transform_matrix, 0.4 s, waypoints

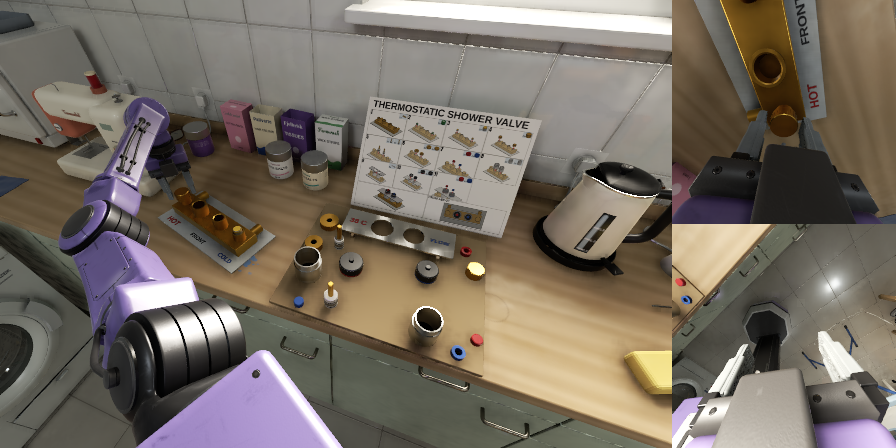R 354 -234 268, 0 0 -100, 0 -100 0, 94. L 226 820 77, 0 0 -100, -97 25 0, 47. Base. Head 47 46. Camera 105 60 604, 47 51 -72, 74 -68 0
right matrix: 1.000 0.001 0.002 0.354 0.001 -1.000 0.001 -0.234 0.002 -0.001 -1.000 0.268; gripper: 0.094
left matrix: -0.250 -0.968 0.001 0.226 -0.968 0.250 -0.004 0.820 0.004 -0.002 -1.000 0.077; gripper: 0.047
base: 0.000 0.000 0.000
head: 0.826 0.798

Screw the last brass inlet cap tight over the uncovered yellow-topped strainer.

right matrix: 1.000 0.001 0.002 0.354 0.001 -1.000 0.001 -0.235 0.002 -0.001 -1.000 0.268
left matrix: -0.225 -0.974 0.002 0.240 -0.974 0.225 -0.002 0.793 0.002 -0.002 -1.000 0.111
